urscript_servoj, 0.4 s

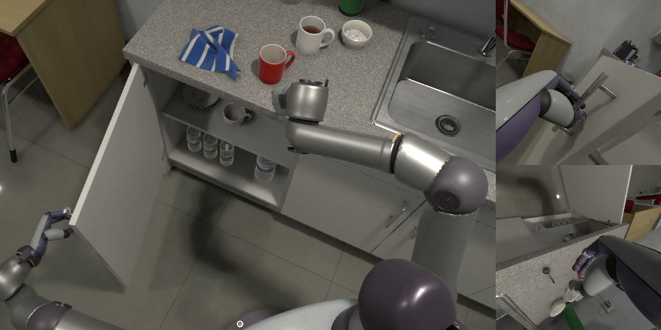R joints -32 26 101 -63 52 -22, 570 -157 1081, 43 -75 -51, 45 66 -60, 20, tips 16 33 137, 24 69 138, 5 69 138, -14 71 134. L joints 54 72 56 -115 -77 116, 556 483 737, 10 -95 -31, -100 -10 -1, 4, tips 17 -42 137, 23 -62 138, 6 -62 138, -13 -63 134. Camera 8 218 1911, 44 -19 -88, -29 -95 6
servoj([-0.5667, 0.4502, 1.7607, -1.1073, 0.9124, -0.3760]) # right
rq_move(207) # right
set_thumb([0.016, 0.033, 0.137]) # right
set_index([0.024, 0.069, 0.138]) # right
set_middle([0.005, 0.069, 0.138]) # right
set_ring([-0.014, 0.071, 0.134]) # right
servoj([0.9490, 1.2598, 0.9730, -2.0052, -1.3384, 2.0314]) # left
rq_move(246) # left
set_thumb([0.017, -0.042, 0.137]) # left
set_index([0.023, -0.062, 0.138]) # left
set_middle([0.006, -0.062, 0.138]) # left
set_ring([-0.013, -0.063, 0.134]) # left

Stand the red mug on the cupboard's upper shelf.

servoj([-0.5626, 0.4957, 1.7874, -1.1858, 0.8918, -0.5461]) # right
set_thumb([0.017, 0.033, 0.137]) # right
set_index([0.024, 0.069, 0.137]) # right
servoj([0.9564, 1.3609, 0.7012, -2.0036, -1.3546, 2.2049]) # left
rq_move(244) # left
set_thumb([0.017, -0.041, 0.137]) # left
set_index([0.024, -0.062, 0.137]) # left
set_middle([0.005, -0.062, 0.137]) # left
set_ring([-0.013, -0.064, 0.134]) # left
